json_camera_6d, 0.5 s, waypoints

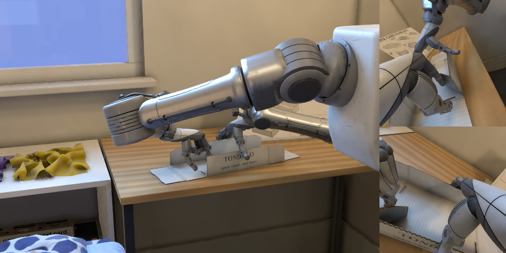R 140 94 1529, -15 97 17, -38 -22 90, 104, tips 6 -40 114, 25 143 112, 7 143 112, -12 143 108. L 40 116 1452, 35 89 30, -77 46 -45, 22, tips 14 -22 134, 17 -74 135, 7 -47 80, -11 -43 71. Base. Camera 1305, -1 -96 -27
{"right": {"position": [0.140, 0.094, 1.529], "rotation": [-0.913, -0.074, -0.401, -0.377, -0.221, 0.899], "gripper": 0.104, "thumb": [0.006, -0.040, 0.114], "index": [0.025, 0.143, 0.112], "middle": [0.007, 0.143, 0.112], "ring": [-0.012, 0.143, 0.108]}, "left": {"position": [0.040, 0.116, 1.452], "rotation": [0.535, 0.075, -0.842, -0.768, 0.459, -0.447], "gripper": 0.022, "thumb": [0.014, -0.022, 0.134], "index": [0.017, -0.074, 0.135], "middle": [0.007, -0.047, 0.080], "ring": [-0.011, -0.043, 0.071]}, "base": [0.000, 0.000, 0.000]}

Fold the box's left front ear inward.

{"right": {"position": [0.140, 0.096, 1.529], "rotation": [-0.912, -0.076, -0.403, -0.379, -0.217, 0.899], "gripper": 0.104, "thumb": [0.006, -0.045, 0.107], "index": [0.025, 0.142, 0.112], "middle": [0.007, 0.143, 0.112], "ring": [-0.012, 0.141, 0.110]}, "left": {"position": [0.071, 0.082, 1.436], "rotation": [0.529, 0.071, -0.846, -0.770, 0.460, -0.442], "gripper": 0.024, "thumb": [0.014, -0.025, 0.134], "index": [0.015, -0.086, 0.137], "middle": [0.007, -0.047, 0.079], "ring": [-0.011, -0.043, 0.071]}, "base": [0.000, 0.000, 0.000]}
